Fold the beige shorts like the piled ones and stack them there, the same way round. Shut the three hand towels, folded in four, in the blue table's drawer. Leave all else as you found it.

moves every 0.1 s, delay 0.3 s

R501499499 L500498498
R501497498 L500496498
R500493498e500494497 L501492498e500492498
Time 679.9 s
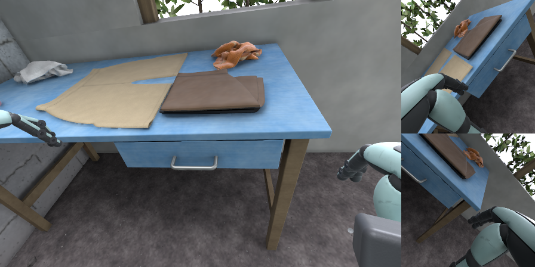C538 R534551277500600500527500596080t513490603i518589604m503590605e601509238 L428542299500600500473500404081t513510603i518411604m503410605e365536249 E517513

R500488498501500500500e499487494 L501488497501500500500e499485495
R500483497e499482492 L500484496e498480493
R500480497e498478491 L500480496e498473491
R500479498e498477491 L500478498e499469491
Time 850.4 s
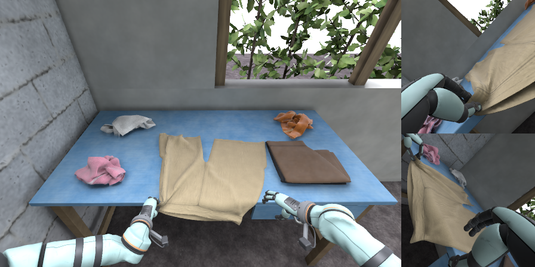C537 R558647338481594529448466578046t512510605i518569605m503569605e608608242 L457663350501587550498550413002t518466604i517447607m504458603e397600279 E500535

L498499499t496506500i500500499
L498498499t502504500i500495499m500490500
L498498499t504500500i500495499m500495499
L498498499t504502500i500493501m501500499
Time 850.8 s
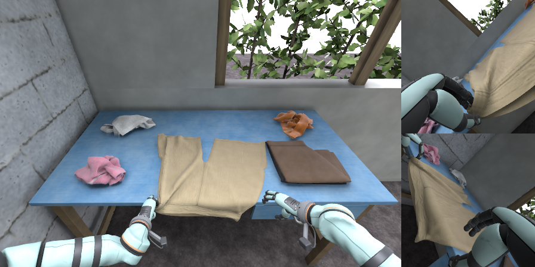C537 R558647338481594529448466578046t512510605i518569605m503569605e608608242 L456663350501587550498550413021t508478604i518448604m503442606e397599279 E500535

L498498499m501503499
L498498498t501504500i500495501m501501499
L498498498
L497497498501502500500t500504500i500496500m500497500
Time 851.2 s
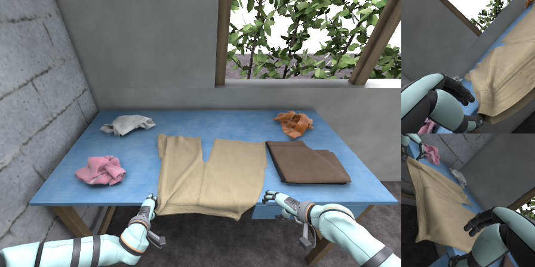C537 R558647338481594529448466578046t512510605i518569605m503569605e608608242 L455663350501587550498550413027t512479604i518442604m503438606e396599279 E500535

L496497498502505499500m500498500
L494497499503510498500t500504500i500497500m500497500
L493497499504513498500
L491495499505514498500t500503500i500497500m500497500
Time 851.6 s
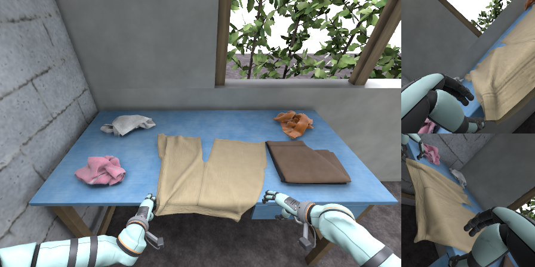C537 R558647338481594529448466578046t512510605i518569605m503569605e608608242 L454662349503586551495551414034t512484604i518438605m504437605e394598278 E500535

L489494498505515498500
L487494498505516498500t500502500i500497500m500498500e487485498
L486493498505516498500t500503500m500498500e488485499
L485492499505515498500i500498500m500498500
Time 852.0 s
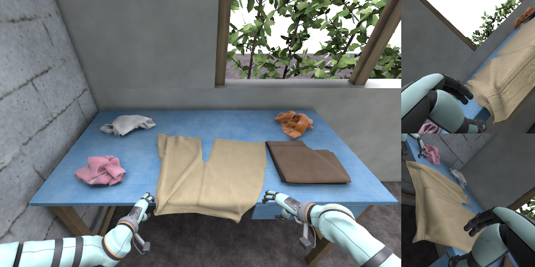C537 R558647338481594529448466578046t512510605i518569605m503569605e609608242 L451660349517582555479557421040t512487604i518435605m504434605e388592277 E500535

L485492499505515497500t500503500i500498500m500498500
L486492498504514497500i500498500m500498500e491498489
L490495498502508499500e494503488
Le498502495
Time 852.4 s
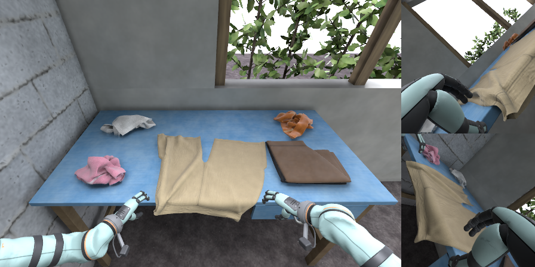C537 R558647338481594529448466578046t512510605i518569605m503569605e609608242 L445658349533577555464564432044t512489604i518432605m504432605e383587276 E500535

hold
hold
hold
hold
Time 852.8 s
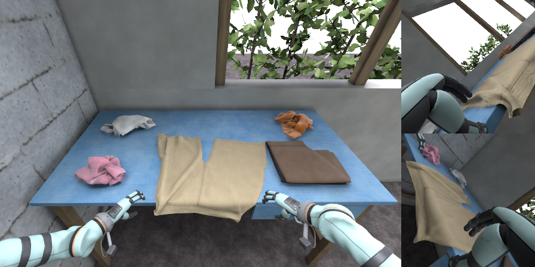C537 R558647338481594529448466578046t512510605i518569605m503569605e609608242 L442657349537576554460565436047t512490604i518431605m504431605e381587273 E500535

R499493499 L501495494498498501500
R499487499499501499500t500501500i500499500 L502490488496496503500
R500480500498503498500m500499500e499500503 L504484482493494504500
R499474501497503498500t500502500i500498500m500498500e499499506 L506480477491493505500
R498470501497503498500t501507500i500496500 L508478476491493506500
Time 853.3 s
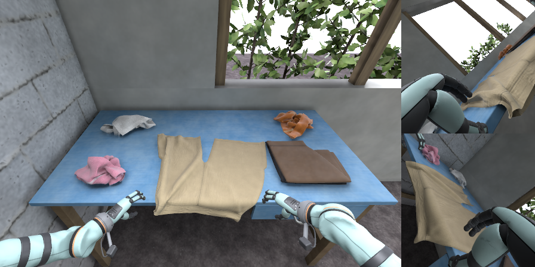C537 R558645338481594528448466579046t512510605i518569605m503569605e609607242 L443656347535577553461563433047t512490604i518431605m504431605e379586271 E500535

R498469501497504498500t500502500i500498500m500498500 L509477478491493506500
R497468503497504498500t501508499i500495499m500497499 L510475479491494505500
R496467504497504499500t500499500i500500499m500499500 L511473480491498505500e496473510
R493463506497505499500i500501500m500499500 L513468481493504505500e496468510
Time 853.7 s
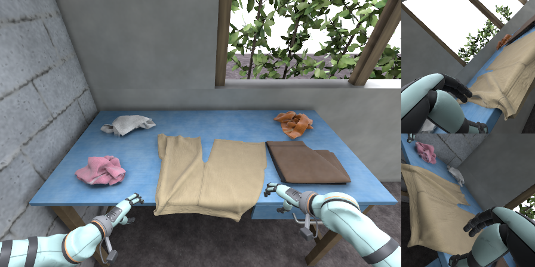C537 R558636339485596526451470582042t513512605i518567605m503567605e609607244 L445649339525585547463553423047t512490604i518431605m504431605e375580269 E500535

R490459509497505498500i500502500 L516462481495508503500e496466507
R486456512496505498500i500500501 L520457481495510502500
R484455514496505499500m500499500 L522456482495511503500
R484457515497505499500 L522458484495511503500
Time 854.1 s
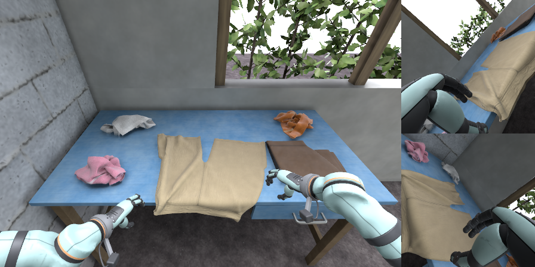C537 R555619341489597521457476587038t513515605i518565605m503566605e610601256 L450635328516592535460539417047t512490604i518431605m504431605e372564273 E500535

R484460515497505498500t500501500m500500501 L521461486495511502500
R485466514497505498500m500499500 L518469488496511502500
R487472512497505499500 L515477491497511501500
R489478510498503500500 L511484493499512498500
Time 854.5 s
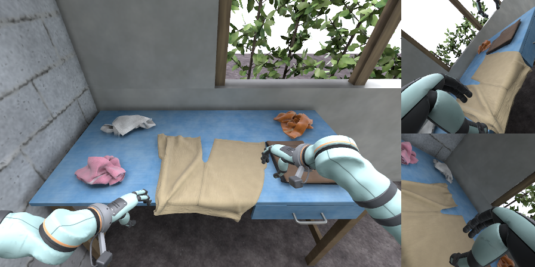C537 R549601348493598517464482591038t513514605i518565606m503565605e607591274 L459617320517595526445531422047t512490604i518431605m504431605e373550276 E500535

R490483510499502500500 L508490495502512495500
R491485509 L507493495504512494500
R491486508500502500500e487493514 L506494495504512494500
R492487508499502499500e487494514 L506494496504512494500
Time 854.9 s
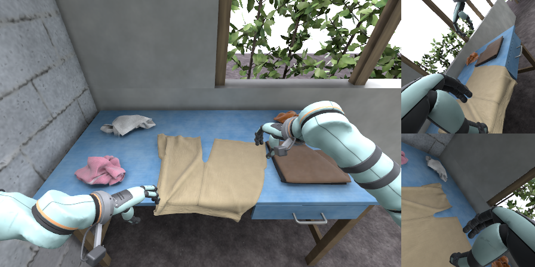C537 R543590354496599513469487594037t513514605i518565606m503564605e602583285 L465609316521596520432529432047t512490604i518431605m504431605e373544276 E500535

R493488509499502499500e488492513 L505495497504512494500
R493489508 L505496497503512493500
R493489507500502500500 L505496497503512493500
R494491507499502500500 L504497496504512494500
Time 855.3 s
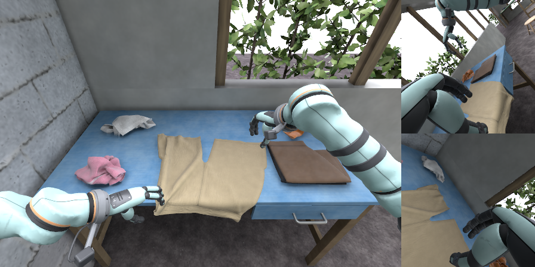C537 R540584358497599511472488595037t513514605i518565606m503564605e598579291 L468606315534592520424539448047t512490604i518431605m504431605e372545273 E500535

R494492507499501500500 L503497497504512494500
R495494506500502500500 L502498498504512494500
R496496505500502500500 L501498499504511494500
R498496504500501500500 L501498499503509495500
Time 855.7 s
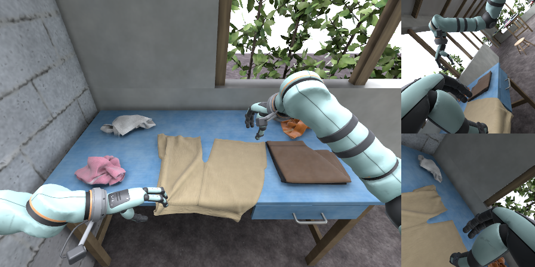C537 R537581362497600510474490596037t513514605i518565606m503564605e594576295 L470605313546587518420549465047t512490604i518431605m504431605e371549271 E500535

R499497502 L501499499502506497500
R500498500500501500500
hold
R501499498500500500500
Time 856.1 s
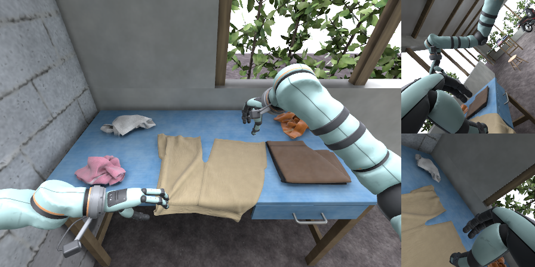C537 R535580365498600509476491597037t513514605i518565606m503564605e592574297 L471605313555582514420557480047t512490604i518431605m504431605e370554270 E500535

hold
hold
hold
R501498499 L501498499
hold
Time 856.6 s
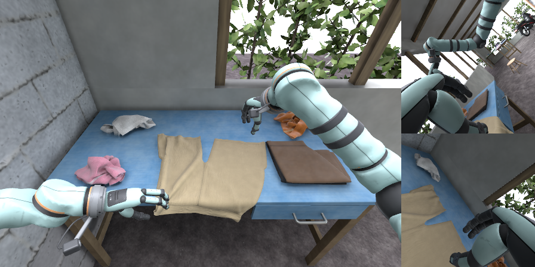C537 R535580365498600509477491597037t513514605i518565606m503564605e591574297 L471605313556582514420557481047t512490604i518431605m504431605e370554270 E500535

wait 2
R501500499 L501500498
R501505499e503502501 L501504499e500508501
R501511499e506504502 L500510499e500513502
R500516499e506510503 L500515499e500517503
R501519500e506513503 L501519500499501500500e500520504
R501524500e506516503 L501524500e500524505
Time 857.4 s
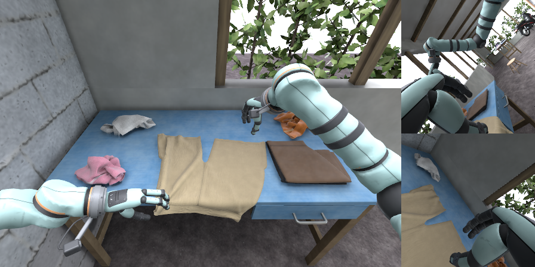C537 R535580364498600509477491597037t513514605i518565606m503564605e593574297 L471605313556582514420557481047t512490604i518431605m504431605e370556270 E500535

R501522499499500500500e505517504 L501523499e499523504
R500520498e504517505 L500521499e499521503
R500519499e505517504 L500519499e499520503
R500518499e504516505 L501517498e499519503
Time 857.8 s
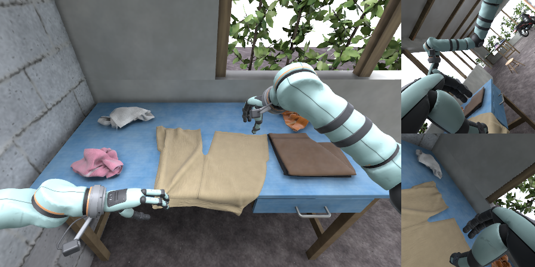C539 R535581362498600509477491597037t513514605i518565606m503564605e595571295 L471606310556582512420557481047t512490604i518431605m504431605e370555268 E500535

R501518499e504517505 L500517499e499519504
R501519499e504518505 L500519499e499521504
R500518499e504517505 L501518499e499521504
R500517499e504516505 L501518499e499520504
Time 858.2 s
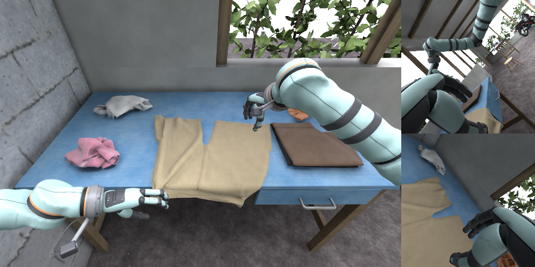C541 R535581357498600508477492597037t513514605i518565606m503564605e598569292 L471605305556582513420557481047t512490604i518431605m504431605e369555265 E500535

R501517499e504516505 L500517499e499519504
R501516498e504516506 L500516499e499518504
R500518499e504516506 L501518499e499520505
R500517499e504515506 L501517499e499520504
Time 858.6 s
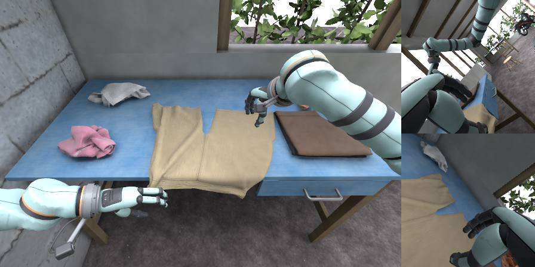C543 R535580352498600508477492597037t513514605i518565606m503564605e600566289 L471604300556582512420557481047t512490604i518431605m504431605e368554261 E500535

R500515499e504514506 L500516499e498519504
R501517498e505515506 L500518498e498520504
R501517498e505515507 L500518499e498521504
R500516499e505514507 L501517499e498521504
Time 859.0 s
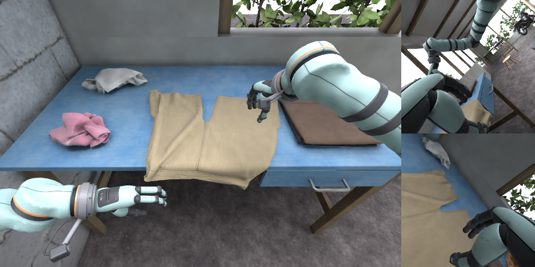C545 R535577347498600508477492597037t513514605i518565606m503564605e602562286 L471602295555582513420557481047t512490604i518431605m504431605e368551257 E500535

R500513499e505511507 L501514499e498518504
R501508498501500500500e505508507 L500509498e498514503
R500503497e504502504 L500504498501500499500e499508502
R500498497e501497501 Le500503501
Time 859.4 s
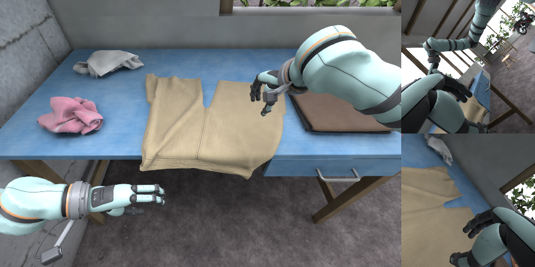C549 R535574340498600508477492597037t513514605i518565606m503564605e605556282 L471598288555582513420557481047t512490604i518431605m504431605e366548252 E500535

Re500497499 L500498498
hold
hold
hold
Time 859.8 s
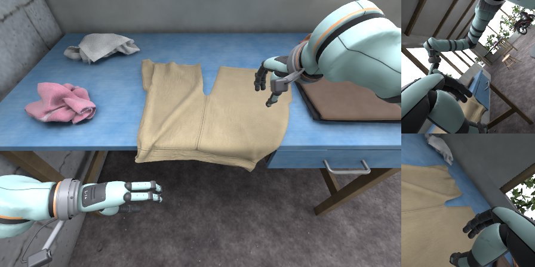C550 R535569336498600509477491597037t513514605i518565606m503564605e606549279 L471594285556582513420558481047t512490604i518431605m504431605e366544249 E500535

B502499503
B508498513
B516496527
B525494541
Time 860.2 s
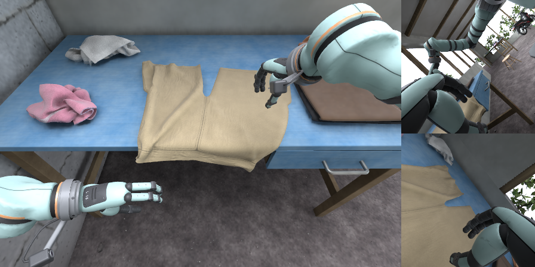C550 R535570337498600509477491597037t513514605i518565606m503564605e606550280 L471594285556582513421558481047t512490604i518431605m504431605e366544249 E500535

B533492553
B539491562
B542490568
B542490570
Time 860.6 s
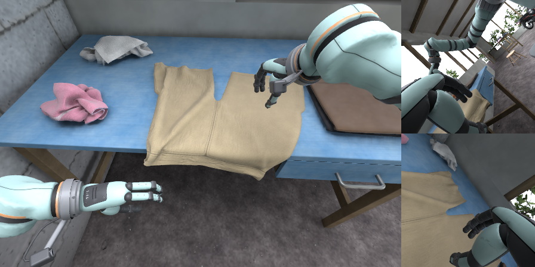C550 R535569337498600509477491597037t513514605i518565606m503564605e605550286 L471595286556582513421558481047t512490604i518431605m504431605e366545250 E500535

B541491567
B538491562
B532492553
B525494541
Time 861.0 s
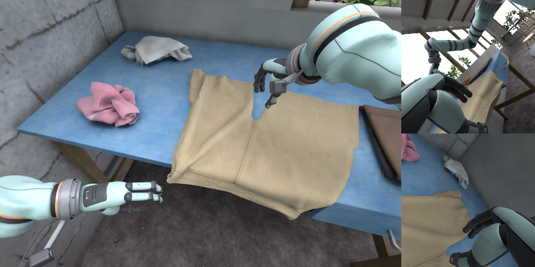C550 R535570336498600509477491597037t513514605i518565606m503564605e604550284 L471594285556582513420558481047t512490604i518431605m504431605e365544248 E500535

B517496527
L500498497 B507498512
hold
hold
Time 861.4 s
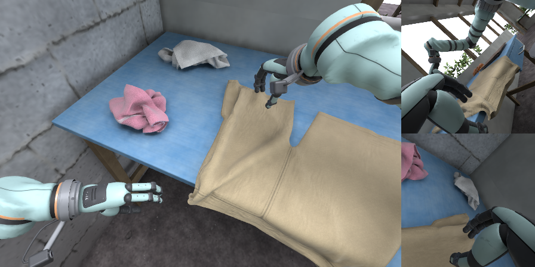C550 R535570336498600508477491597037t513514605i518565606m503564605e606549279 L471594284556582513421558481047t512490604i518431605m504431605e366544248 E500535

hold
hold
hold
hold
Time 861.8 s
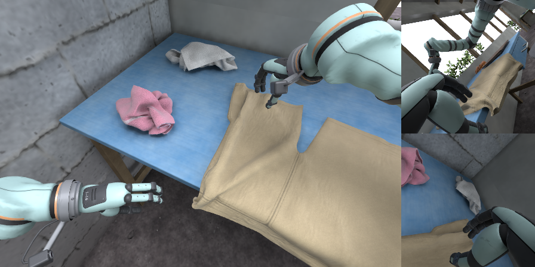C550 R535569336498600509477491597037t513514605i518565606m503564605e606550280 L471594285556582513421558481047t512490604i518431605m504431605e366544250 E500535

hold
hold
E489499
E472496
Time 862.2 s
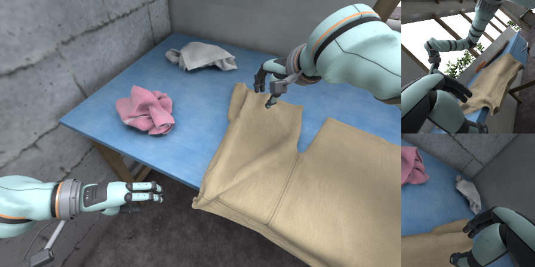C550 R535570336498600509477491597037t513514605i518565606m503564605e606550280 L471594285556582513421558481047t512490604i518431605m504431605e366544249 E500535

E462495
E470496
hold
hold
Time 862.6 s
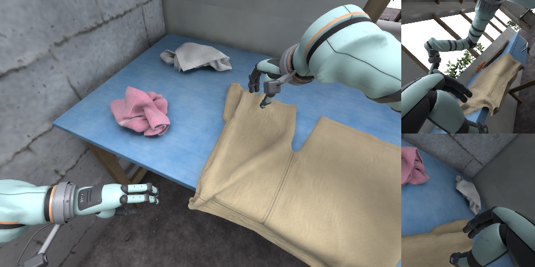C549 R528570339498600509471491595037t513514605i518565606m503564605e603550286 L467595283555582517422558476047t512490604i518431605m504431605e365545241 E496535

hold
hold
hold
hold
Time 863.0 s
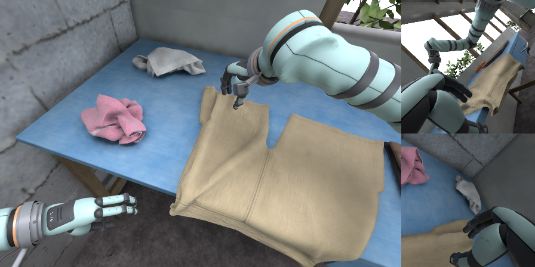C549 R519570341497600508463491593037t513514605i518565606m503564605e598550294 L463595280554582521424558470047t512490604i518431605m504431605e364545230 E491534

R500500505 L501502500501500498500i500499500m500499500
R499503513500499500500 L501505501502500496500t500502500i500498500m500498500
R498505520499498500500 L501508502503500494500
R498506525499498499500 L502510503503500492500t500503500i500498500m500498500
R498507526499498499500 L503511504503500491500i500498500m500498500
R498508525500497500500 L503511505504500492500t501502500i500498500m500498500
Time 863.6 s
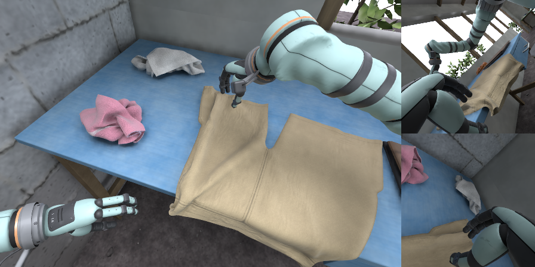C549 R519571345497600508462492592037t513514605i518565606m503564605e595552296 L463597281557579522427561471049t512491604i518430605m504430605e364552229 E491534

R498508525500497500500 L504511504504500492500t501503500i500497500m500497500
R498508524500498500500 L505510504504500491500
R498508523500498500500 L506509505504500491500t500503500i500497500m500497500
R498508523500498499500 L506508505503500492500
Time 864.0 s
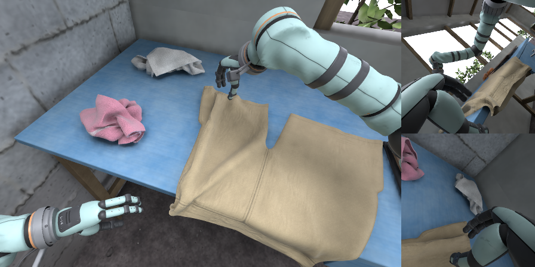C549 R518575357498600505458494591037t513514605i518565606m503564605e590556298 L465602283567569526435572475053t512493604i518428605m504428605e366566226 E491534

R498508523499498499500 L506507505504500492500t500503500i500497500m500497500
R498509522499497500500 L507507505504500492500
R498509521 L508507506503501492500t500504500i500497500m500497500
R499509520500498500500 L508506506503501492500t500502500
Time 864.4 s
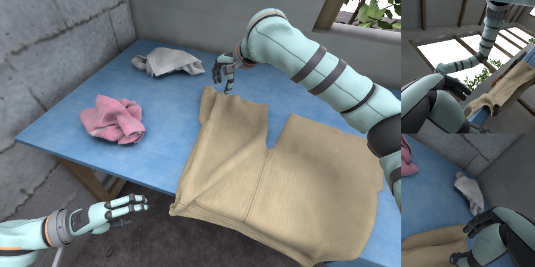C549 R517580367499600503455496589037t513514605i518565606m503564605e583557301 L468606286576558529446581479059t513496605i518425605m504425605e370578225 E491534

R499510520 L510505506t500503500i500498500m500497500
R499510520 L513505506501499499500t500502500i500498500
R499511519 L516504506t500502500
R498511518 L517503506t500502500i500498500m500498500
